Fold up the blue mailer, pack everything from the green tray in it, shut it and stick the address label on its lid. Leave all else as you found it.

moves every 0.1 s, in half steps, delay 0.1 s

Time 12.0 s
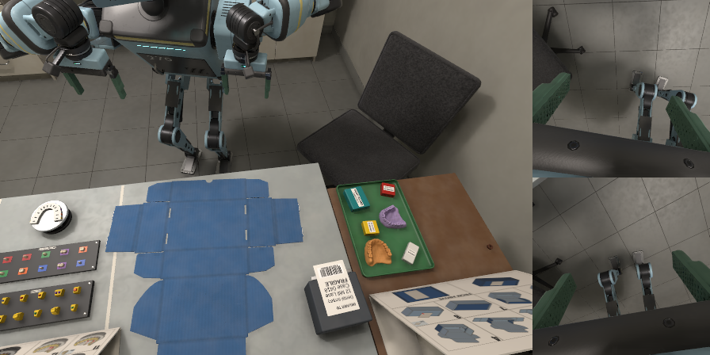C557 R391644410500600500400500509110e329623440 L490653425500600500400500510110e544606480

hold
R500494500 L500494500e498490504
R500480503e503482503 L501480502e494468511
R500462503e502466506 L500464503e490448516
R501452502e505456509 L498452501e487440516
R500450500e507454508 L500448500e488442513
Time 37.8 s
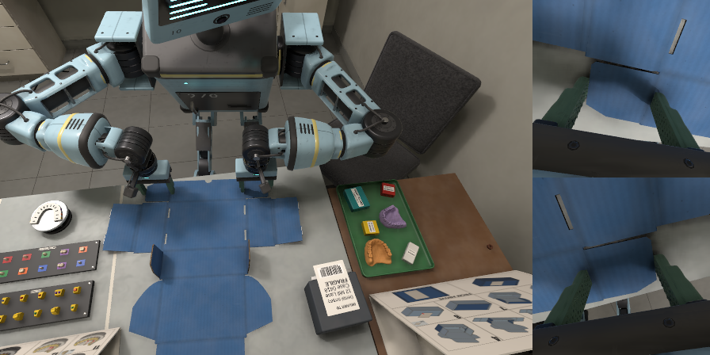C557 R426693361497600500400497493072e351633375 L499693365502600500400502492071e574637375

R521470503499500517500 L479470500501500483500
R521472503500500503500 L477472498
R501486502501500483500 L497484500499500517500
R477504498503500466500 L520502501497502534500
R472528498503500463500 L527528503497500537500
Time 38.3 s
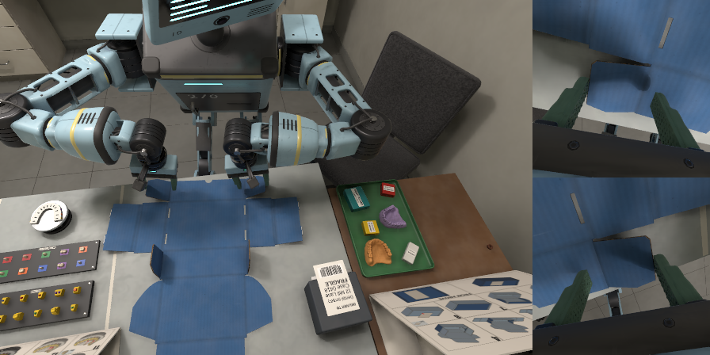C557 R428686362488599499401488493071e358628370 L497686365512599501401512493070e567633372

R483542499501500467500 L515544503497500534500e573538554
R504530499501500473500 L497530500498500528500
R517504498502500477490 L483502499498500523490
R513478500502500475500 L483478499498500525500
R504460499502500472482 L492464499498500528476
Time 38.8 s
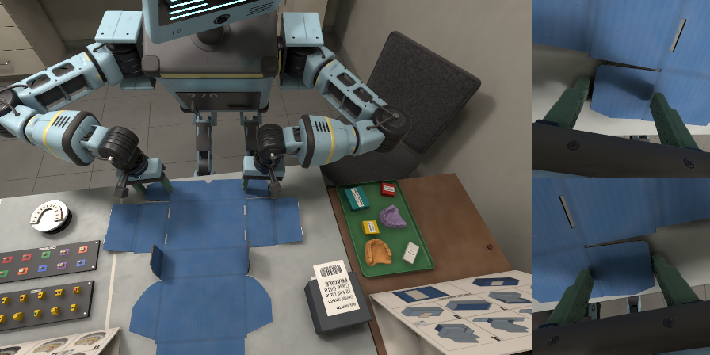C557 R426692362516599501401516493062e343635383 L500692365484599499402484493068e583640382

R508458503502500477500 L490460501498500523500
R514466504501500489478 L486466499499502511479
R524466500498500501500 L475466495500500500500
R542468503499500508492 L458468497501500492492
R556482504e549480447 L446482496
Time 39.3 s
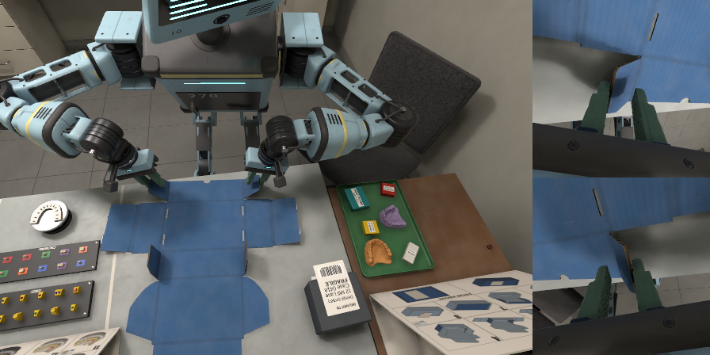C557 R429682362529596502405529493025e340633386 L496682365471596498405471493026e586639385

R561498503500500497500 L439498494500500503500e452496462
R561514503503500482500 L438516495499500520500e476520484
R558528506502500469500 L441528496498500531500
R545542503501500467500 L453540498499500533500
R531546502502500472500 L467546499498500528500
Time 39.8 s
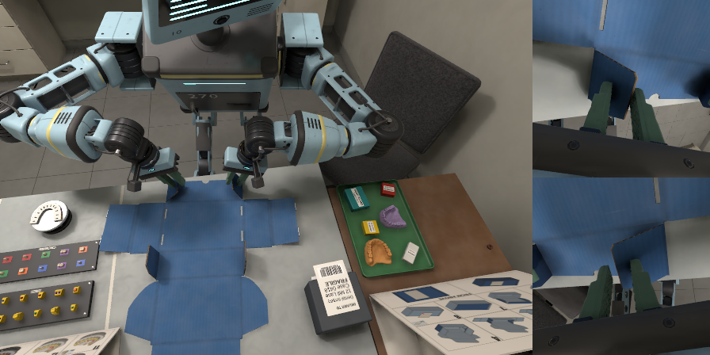C557 R445683363538593503408538493022e348635378 L480683364462592497408462493024e577641378

R516532500501500483500 L484544500499500517500
R503508497499500496500 L498528501501500504500
R493480498499500508500 L510484499502500493500
R483458499499500520500 L520458501501500480500
R469448498498500531500 L531450502501500470500
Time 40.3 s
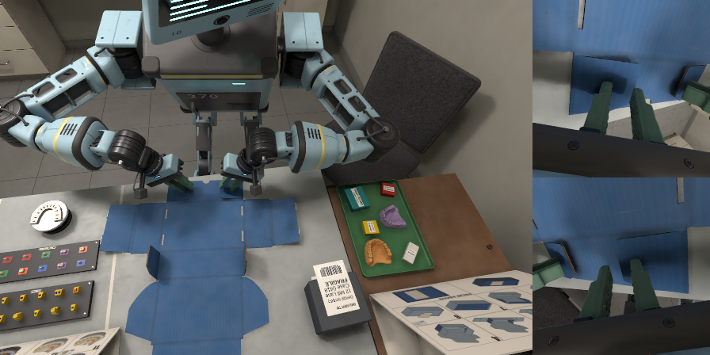C557 R448688363547588503412548494022e347640379 L477688364453588497412453493022e578647379

R459450498497500537505e523442480 L542452503503500463500
R448450498497500539500e518438487 L555450503503500461505
R442452497497500537497 L558450503503500463500
R462468499498500523500 L537468503502500477500
R486488499 L513488502501500492497
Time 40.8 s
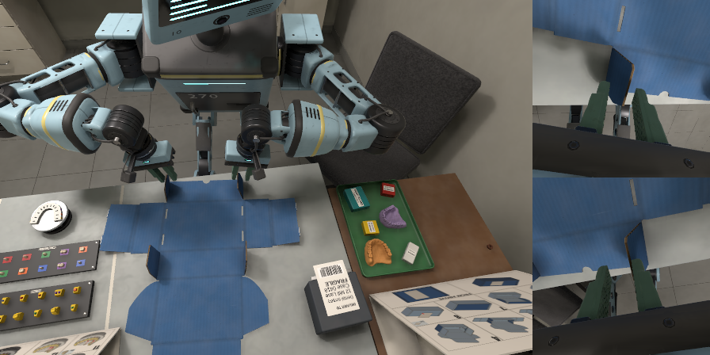C557 R436674362517598501402517493024e351626376 L489674364482598498402482493027e574631375

L503500500
hold
hold
hold
R496498498497470503511 L487498466497530497505e482494489
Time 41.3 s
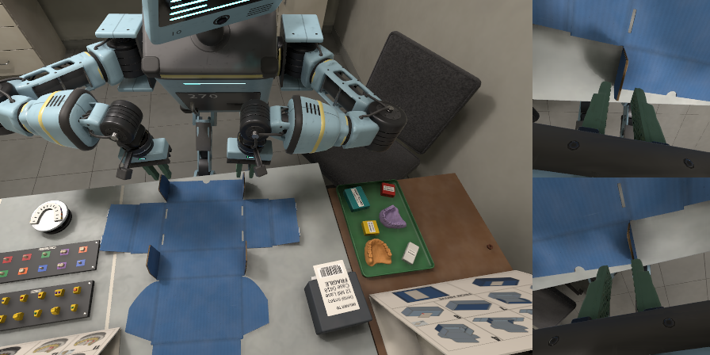C557 R434672362514599500401514493024e351624376 L491673365486599499401486493024e574630375

R492498497493440504522 L474496430495558497510e459494477
R489498494491430505500 L468496417493568495500
R489496496491430505511 L468496420492570494508
R490494498493430504500 L469496421492570494500
R492498497493430504512e500500500 L471500420493568495513
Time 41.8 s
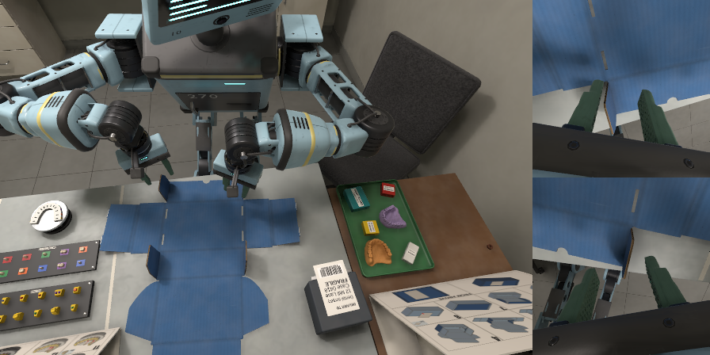C557 R432672361510599501416509447056e351625375 L484672349489599500409490540042e563629370

R495502497492430507500e505494496 L473510420495570494500
R496504498494430508513 L475518422495570494515
R497504500497430508500 L476522423496570493500
R497506500497432508511 L476524423496570493516e431498488
R497510497495434507500 L477528425496568493500
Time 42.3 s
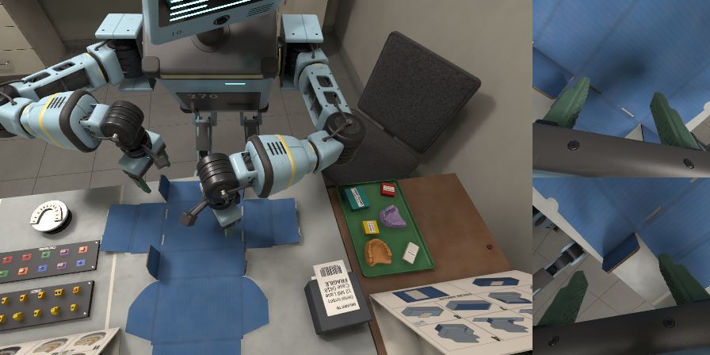C557 R431672361504600501467503406081e353626374 L477675327495600502452496588070e546630364

R499516498497440505500 L478532429495560494512
R499536498498464504500 L481552448496536495500
R500554497498486501500 L487564466499512498504
R500550497 L491564481499502498500
R500532497500500500505 L495550488497500500500
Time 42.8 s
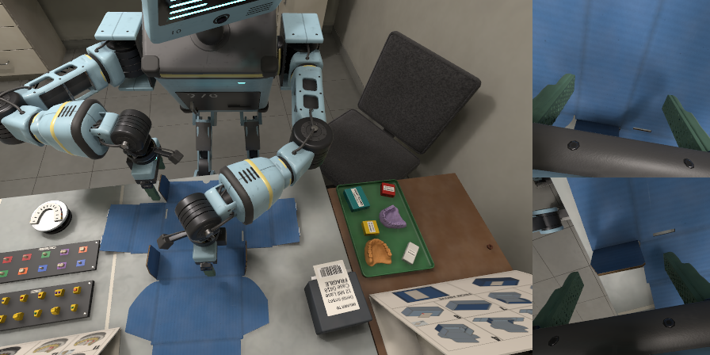C557 R431680360500600500508500400092e354630373 L472687312500600501492499600100e529634363

R499516498 L496538495
R502508499 L500530500
R502504499500502500497 L500524500
R500502497
R500500497500500500500
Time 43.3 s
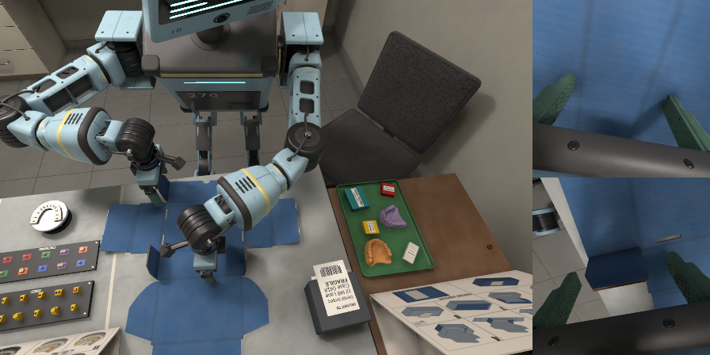C557 R431684360500600500508500400094e354633372 L471693310500600500492500600100e527638363

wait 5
R497502497
hold
hold
hold
R502500490
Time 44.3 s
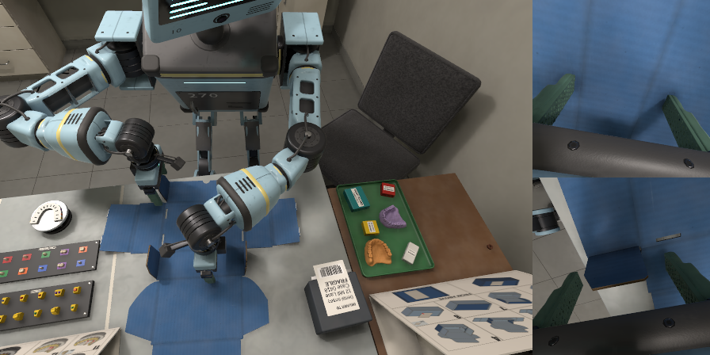C557 R430684360500600500508500400094e354633373 L471693310500600500492500600100e527638363

R504498483
R505486475
R504472470e510478494
R503466463
R503468455
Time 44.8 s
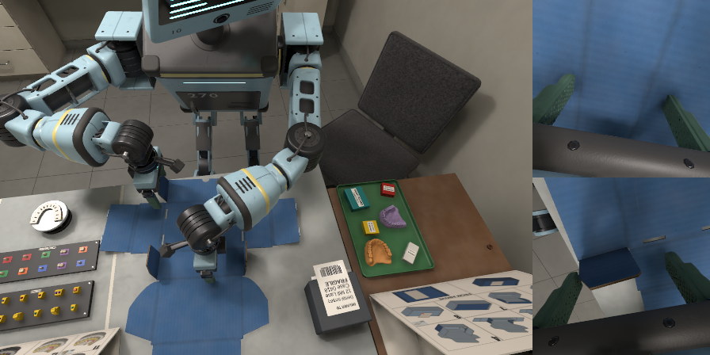C557 R431680355500600500508500400095e356631372 L471693310500600500492500600100e527638363

R504474446
R507484449497502500484
R528496492
R552508539494500500485
R558516558489500499500
